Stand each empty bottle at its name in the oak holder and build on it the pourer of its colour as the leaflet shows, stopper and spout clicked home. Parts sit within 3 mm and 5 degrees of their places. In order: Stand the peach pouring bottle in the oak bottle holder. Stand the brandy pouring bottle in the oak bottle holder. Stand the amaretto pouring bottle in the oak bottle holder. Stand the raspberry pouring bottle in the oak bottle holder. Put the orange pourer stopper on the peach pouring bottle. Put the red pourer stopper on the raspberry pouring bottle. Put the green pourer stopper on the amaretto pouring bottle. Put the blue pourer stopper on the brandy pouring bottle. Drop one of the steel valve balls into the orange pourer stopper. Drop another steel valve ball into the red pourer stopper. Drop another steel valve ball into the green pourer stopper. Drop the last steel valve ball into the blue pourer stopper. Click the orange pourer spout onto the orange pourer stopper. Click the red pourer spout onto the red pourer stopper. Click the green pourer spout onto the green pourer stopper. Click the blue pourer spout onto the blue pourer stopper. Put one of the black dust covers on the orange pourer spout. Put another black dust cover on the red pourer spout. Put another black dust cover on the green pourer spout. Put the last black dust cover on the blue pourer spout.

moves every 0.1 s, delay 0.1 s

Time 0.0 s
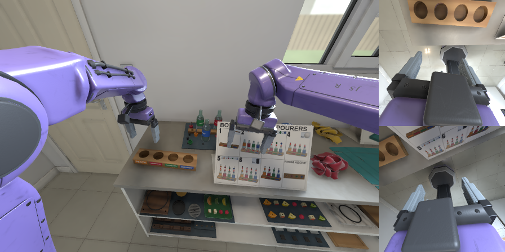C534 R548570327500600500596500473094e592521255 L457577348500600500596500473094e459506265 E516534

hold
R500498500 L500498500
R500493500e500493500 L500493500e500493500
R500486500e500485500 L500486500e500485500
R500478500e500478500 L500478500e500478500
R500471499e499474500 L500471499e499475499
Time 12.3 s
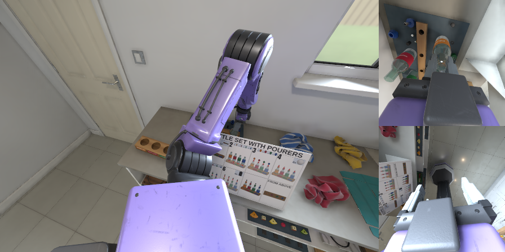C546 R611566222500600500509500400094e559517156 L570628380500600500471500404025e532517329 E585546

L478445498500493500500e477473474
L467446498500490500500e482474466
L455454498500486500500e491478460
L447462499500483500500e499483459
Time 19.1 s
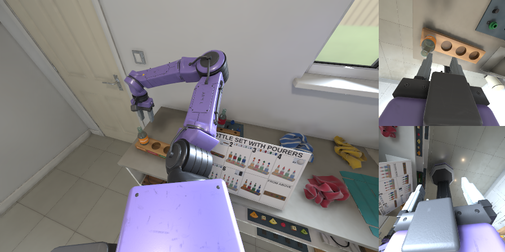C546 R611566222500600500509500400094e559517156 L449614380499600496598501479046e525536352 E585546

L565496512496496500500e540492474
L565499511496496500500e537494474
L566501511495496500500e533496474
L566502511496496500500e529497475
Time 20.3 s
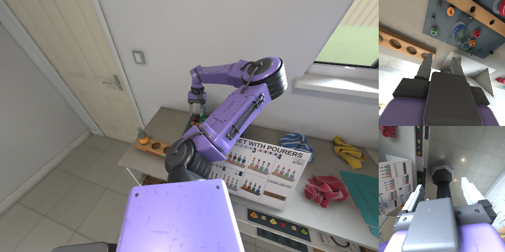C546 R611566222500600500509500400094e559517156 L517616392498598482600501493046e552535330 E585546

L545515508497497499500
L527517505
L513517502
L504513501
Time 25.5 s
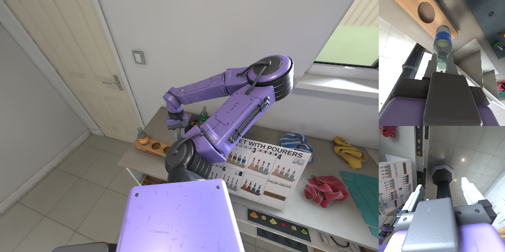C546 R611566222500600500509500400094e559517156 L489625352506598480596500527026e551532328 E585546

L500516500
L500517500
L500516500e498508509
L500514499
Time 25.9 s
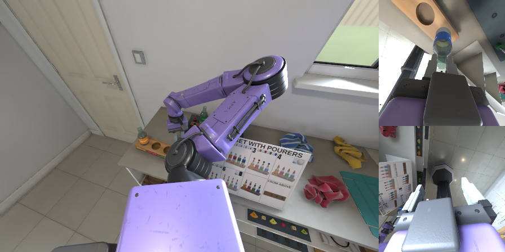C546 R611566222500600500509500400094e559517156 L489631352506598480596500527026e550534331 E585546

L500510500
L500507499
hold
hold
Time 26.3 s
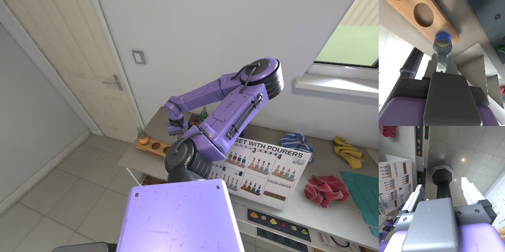C546 R611566222500600500509500400094e559517156 L489634352506598480596500527026e550535333 E585546

hold
hold
L500501500499500500520
hold
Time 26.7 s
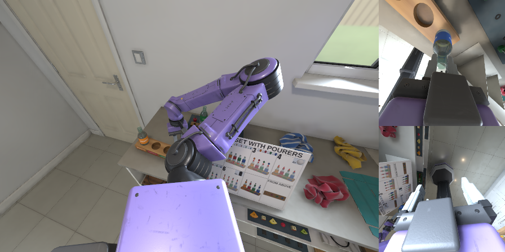C546 R611566222500600500509500400094e559517156 L489634352506598480596500527044e550535333 E585546

hold
hold
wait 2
L500489500
L500477501
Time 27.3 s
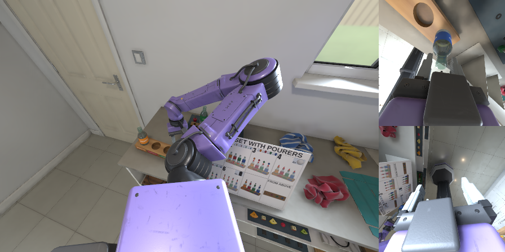C546 R611566222500600500509500400094e559517156 L489633352506598479596500527045e550535333 E585546

L503463505501501500500
L506456511e508488476
L513457524502503501500e507490477
L520464537503504501500e505492483
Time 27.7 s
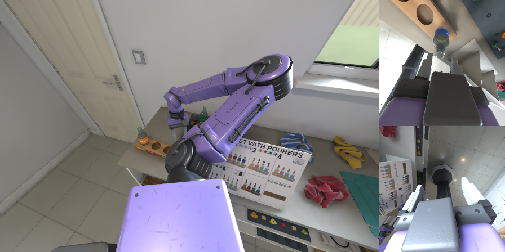C546 R611566222500600500509500400094e559517157 L491618357505598481597500525045e552531325 E585546

L526476549503506501500e501495492
L528485555504507501500e498498501
L530493557504507500500e497502507
L530497557505507500500e496504512
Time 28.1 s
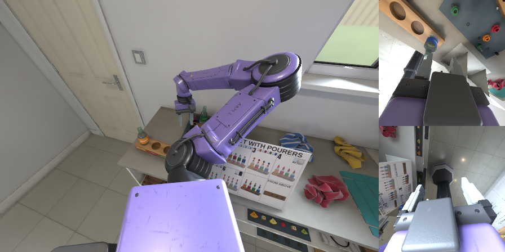C546 R611566222500600500509500400094e559517156 L500613373502599485598501518045e552530324 E585546

L531501557505506500500e495507515
L530503557505506500500e495509518
L531505557505507500500e494512521
L530506558505507500500e493514523
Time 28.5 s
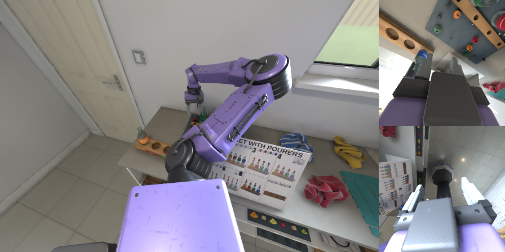C546 R611566222500600500509500400094e559517156 L512613396500600490600500509045e550533330 E585546

L531507558506507500500e491516524
L531508557506507500500e489517526
L531510556506507499500e488520527
L529512555505506499500e486524529
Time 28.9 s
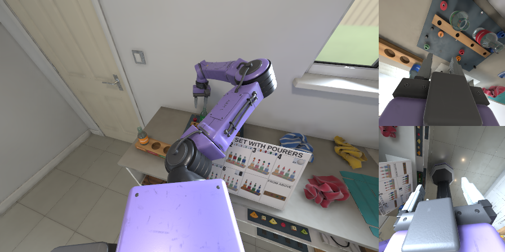C546 R611566222500600500509500400094e559517156 L522616416500600496600500501045e547539339 E585546

L525515548505505499500
L520518539504504499500
L513519524503503499500
L506517511
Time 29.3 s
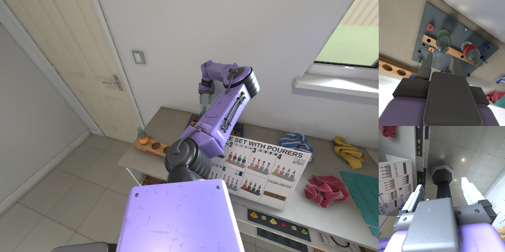C546 R611566222500600500509500400094e559517156 L529622428500600499600500496045e542547347 E585546

L501512503
L500507500
hold
hold
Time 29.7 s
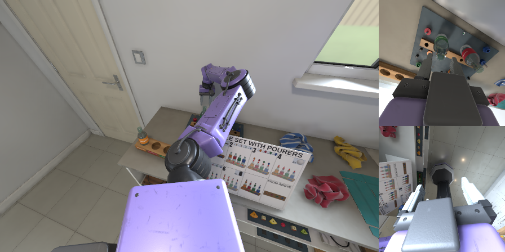C546 R611566222500600500509500400094e559517156 L529625428500600500600500496045e542548348 E585546

hold
hold
hold
L499511499
L498521498
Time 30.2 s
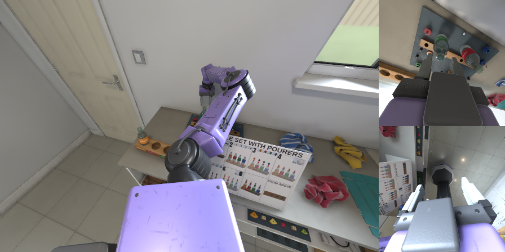C546 R611566222500600500509500400094e559517156 L529626428501600500600499496045e542549348 E585546

L497526498
L498523499
L499516500
L500510500
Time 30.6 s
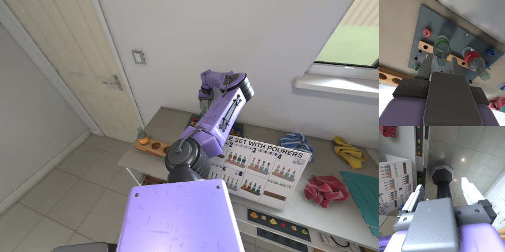C546 R611566222500600500509500400094e559517156 L528634428500600500600500496045e542552349 E585546

hold
hold
hold
hold
L500500500500500500460
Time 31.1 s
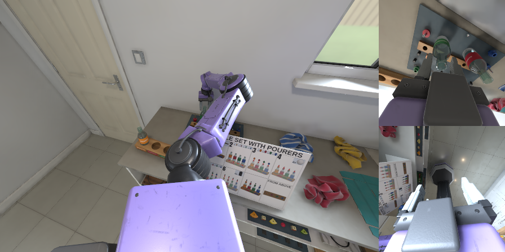C546 R611566222500600500509500400094e559517156 L528635428500600500600500496045e542553350 E585546

L500500500500500500460
L500499499500500500460
L500499499500500500490e503503499
L500499500500500500490
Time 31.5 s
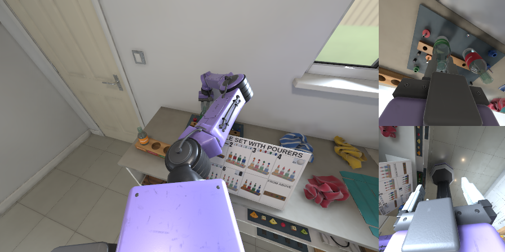C546 R611566222500600500509500400094e559517156 L528635428500600500600500496025e542553350 E585546

L500499500500500501490
hold
L500499499500500500500
hold
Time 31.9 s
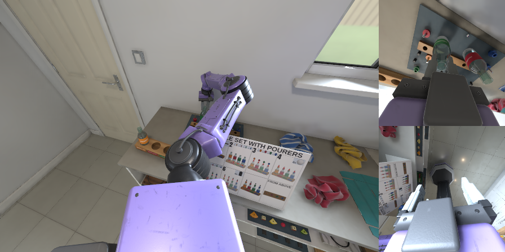C546 R611566222500600500509500400094e559517156 L528635428500600500600500496026e543554349 E585546

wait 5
L499499500
hold
hold
hold
L500487499
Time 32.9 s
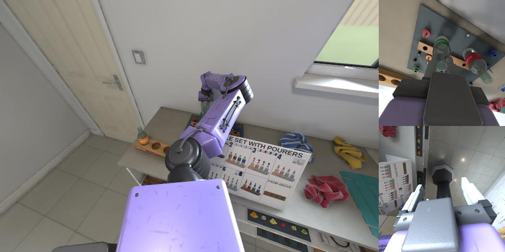C546 R611566222500600500509500400094e559517156 L528635428500600500600500496026e543554349 E585546

L499475498
L494461493
L487454485
L477455473e509469478
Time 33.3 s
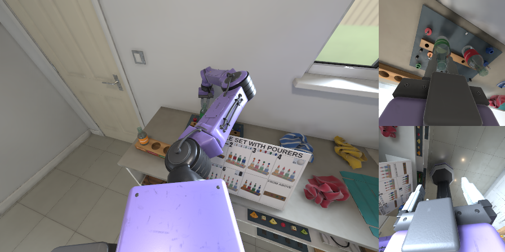C546 R611566222500600500509500400094e559517156 L526622425500600500600500496026e543547346 E585546

L467462462500499500500
L460473455
L458481452
L456488450499499501500e508483478
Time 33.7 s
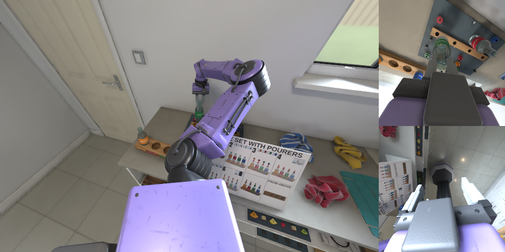C546 R611566222500600500509500400094e559517156 L512613410501600501600499497026e546536338 E585546

L455491449e508488481
L455494449499498501500e506490484
L455496449e503491488
L455499449e501493491
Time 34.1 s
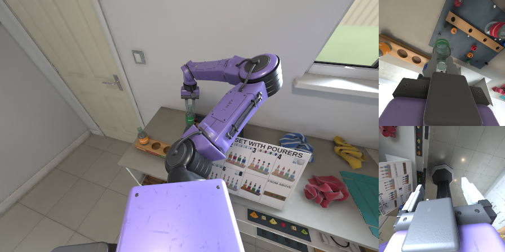C546 R611566222500600500509500400094e559517156 L497611393500600500600500499026e549532331 E585546

L455500449499499500500e499494495
L455502449e497496499
L455503449500499500500e495497504
L455506449e492499509
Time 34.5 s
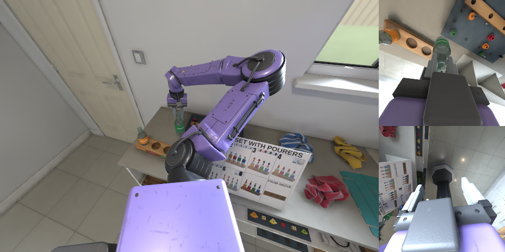C546 R611566222500600500509500400094e559517156 L483611377501600500600499499026e548530331 E585546

L457509451500499501500e489501513
L463516458499499501500
L472521469499499501500
L484522482
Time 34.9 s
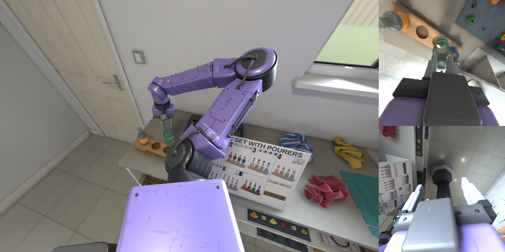C546 R611566222500600500509500400094e559517156 L470616363500600500600500500026e543530336 E585546

L493520492
L498513497
L500507499
hold
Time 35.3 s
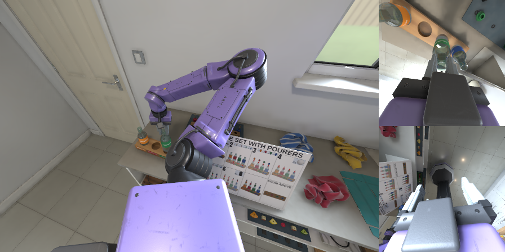C546 R611566222500600500509500400094e559517156 L468622360500600500600500501026e541531338 E585546

L499500499
hold
hold
hold
